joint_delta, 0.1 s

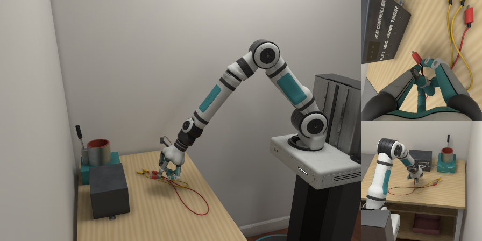R joints 15 31 112 -112 -6 -56, 673 -135 78, 56 -5 -83, -75 40 -53, 38, tips 0 28 100, 11 -2 147, 16 22 108, -16 21 108, -10 -1 146. Torso joints 642. Base. Camera 906 969 773, -26 -89 -37, -96 28 -1

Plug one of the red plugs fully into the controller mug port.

R491547424416417501500t500500499i492501496m500500500r500500500l508500496 B500500500
